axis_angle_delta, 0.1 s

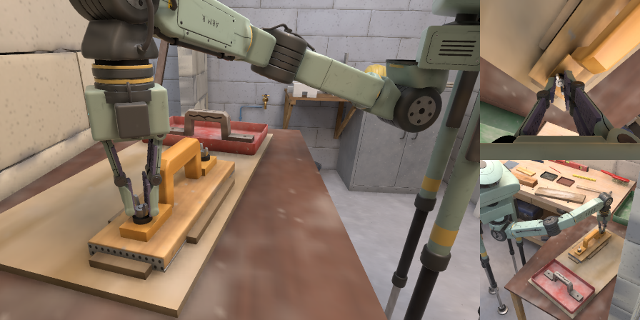R 535 579 973, 0 0 -100, -59 -80 0, 14. Base. Camera 266 811 1169, 42 -82 -38, -88 -47 2

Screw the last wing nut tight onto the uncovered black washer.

position: 0.0 0.0 0.0; rotation: 0.00 0.00 -1.00 10.5; gripper: 0.0
base: 0.0 0.0 0.0
